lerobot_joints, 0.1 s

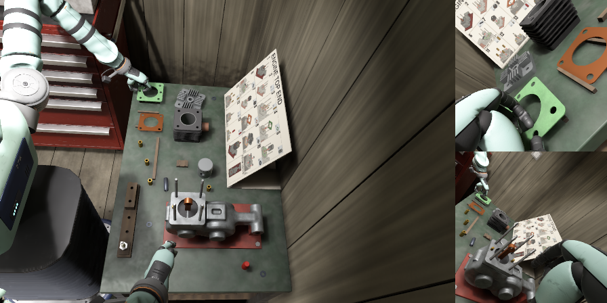R joints 59 41 8 111 136 -133 39, 475 -183 1081, 8 19 -98, 36 91 21, 50, tips 13 -3 105, 13 82 105, 5 36 62. L joints 78 124 -122 118 141 2 -48, 318 527 802, 2 0 -100, -100 0 -2, 7, tips 15 -25 90, 15 -51 92, 5 -37 57. Torso joints 189. Base. Camera 512 -331 1797, 12 51 -85, 99 -2 13
{"right_j1.pos": 59.4, "right_j2.pos": 41.2, "right_j3.pos": 7.6, "right_j4.pos": 111.2, "right_j5.pos": 136.4, "right_j6.pos": -133.2, "right_j7.pos": 38.5, "right_grip.pos": 62, "right_thumb_x.pos": 12.9, "right_thumb_y.pos": -3.3, "right_thumb_z.pos": 104.7, "right_index_x.pos": 12.8, "right_index_y.pos": 81.5, "right_index_z.pos": 105.1, "right_middle_x.pos": 5.4, "right_middle_y.pos": 36.3, "right_middle_z.pos": 62.3, "left_j1.pos": 78.2, "left_j2.pos": 124.1, "left_j3.pos": -121.7, "left_j4.pos": 117.6, "left_j5.pos": 140.6, "left_j6.pos": 2.5, "left_j7.pos": -47.8, "left_grip.pos": 8, "left_thumb_x.pos": 14.7, "left_thumb_y.pos": -24.8, "left_thumb_z.pos": 90.4, "left_index_x.pos": 15.1, "left_index_y.pos": -51.0, "left_index_z.pos": 91.8, "left_middle_x.pos": 5.1, "left_middle_y.pos": -36.8, "left_middle_z.pos": 57.1, "t1.pos": 188.8, "forward.pos": 0.0, "left.pos": 0.0, "turn_left.pos": 0.0}

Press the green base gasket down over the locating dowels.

{"right_j1.pos": 59.3, "right_j2.pos": 41.2, "right_j3.pos": 7.7, "right_j4.pos": 111.3, "right_j5.pos": 136.4, "right_j6.pos": -133.2, "right_j7.pos": 38.5, "right_grip.pos": 61, "right_thumb_x.pos": 12.8, "right_thumb_y.pos": -2.4, "right_thumb_z.pos": 104.7, "right_index_x.pos": 12.8, "right_index_y.pos": 81.7, "right_index_z.pos": 105.0, "right_middle_x.pos": 5.4, "right_middle_y.pos": 36.3, "right_middle_z.pos": 62.4, "left_j1.pos": 64.5, "left_j2.pos": 128.8, "left_j3.pos": -105.0, "left_j4.pos": 120.9, "left_j5.pos": 144.2, "left_j6.pos": -1.6, "left_j7.pos": -45.5, "left_grip.pos": 0, "left_thumb_x.pos": 15.2, "left_thumb_y.pos": -28.2, "left_thumb_z.pos": 88.5, "left_index_x.pos": 15.9, "left_index_y.pos": -46.4, "left_index_z.pos": 89.7, "left_middle_x.pos": 5.1, "left_middle_y.pos": -36.8, "left_middle_z.pos": 57.2, "t1.pos": 188.9, "forward.pos": 0.0, "left.pos": 0.1, "turn_left.pos": 0.0}
